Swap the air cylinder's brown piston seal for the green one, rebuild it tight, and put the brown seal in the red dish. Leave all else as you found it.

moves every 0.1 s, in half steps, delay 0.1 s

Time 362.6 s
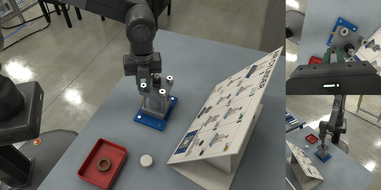C549 R495629368500600500600500499018e418521377

R500498502500616500500
R500498502500616500500
R500498502500614500500
R500498500500614500500
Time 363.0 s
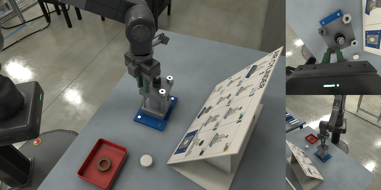C549 R495629368500600500562500422018e418520377

R500498500500616500500
R500498500500616500500
R500498500500616500500
R500498500500616500500
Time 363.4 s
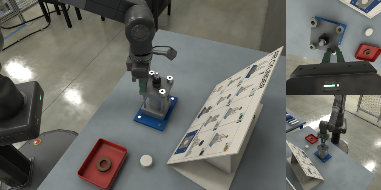C549 R495629368500600500479500402018e418520377

R500498500500616500500
R500498500500614500500
R500498500500610500500
R500498500500590500500
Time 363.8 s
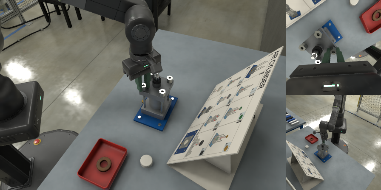C549 R495629368500600500411500454018e418520378

R500498500500568500500
R498498500500558500500
R498498500500554500500
R498498500500536500500
